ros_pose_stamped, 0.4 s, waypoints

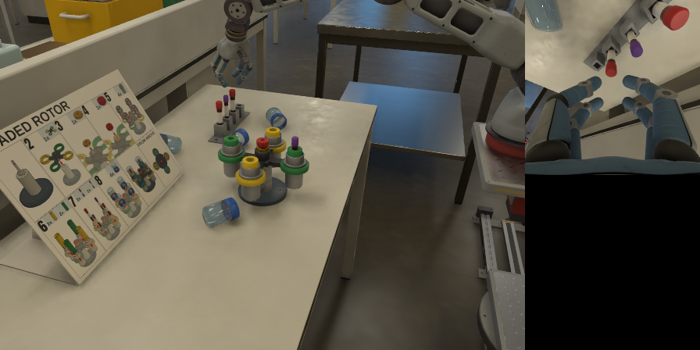R 1108 -36 148, 26 -27 -93, 71 71 -1, 29, tips 18 -23 146, 18 23 146, -18 23 146, -18 -23 146. Base. Camera 615 1180 601, 26 -81 -52, -95 -30 0
pose: {position: {x: 1.1085, y: -0.0361, z: 0.1483}, orientation: {x: 0.376, y: 0.907, z: -0.077, w: 0.175}}
gripper: {position: 0.0291}
thumb: {thumb_x: 0.0180, thumb_y: -0.0226, thumb_z: 0.1462}
index: {index_x: 0.0184, index_y: 0.0226, index_z: 0.1462}
middle: {middle_x: -0.0184, middle_y: 0.0229, middle_z: 0.1463}
ring: {ring_x: -0.0184, ring_y: -0.0227, ring_z: 0.1464}
base: {forward: 0.0000, left: 0.0000, turn_left: 0.000}

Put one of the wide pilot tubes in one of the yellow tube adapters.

pose: {position: {x: 1.1115, y: -0.0398, z: 0.1469}, orientation: {x: 0.376, y: 0.906, z: -0.077, w: 0.178}}
gripper: {position: 0.0292}
thumb: {thumb_x: 0.0180, thumb_y: -0.0227, thumb_z: 0.1462}
index: {index_x: 0.0184, index_y: 0.0226, index_z: 0.1460}
middle: {middle_x: -0.0184, middle_y: 0.0230, middle_z: 0.1462}
ring: {ring_x: -0.0184, ring_y: -0.0228, ring_z: 0.1463}
base: {forward: 0.0001, left: 0.0002, turn_left: 0.000}
